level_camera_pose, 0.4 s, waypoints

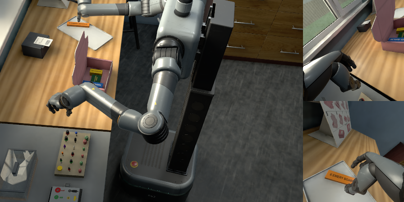R -279 1260 1762, -20 98 0, 17 4 99, 35, tips 17 10 124, 27 80 125, 6 44 75, -13 40 67. L -251 1212 996, 5 100 7, 81 1 -59, 39, tips 16 -19 124, 26 -74 125, 6 -74 125, -15 -75 121. Base. Camera 2095, 8 74 67, 99 -11 0
R430815691480598500517504599035t500500500i500500500m500500500r500500500 L437803499505600507581501441039t500500500i500500500m500500500r500500500 B500500500

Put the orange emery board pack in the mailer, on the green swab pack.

R426826692480598500516504599027t499506500i499491500 L437803499505600507581500441039
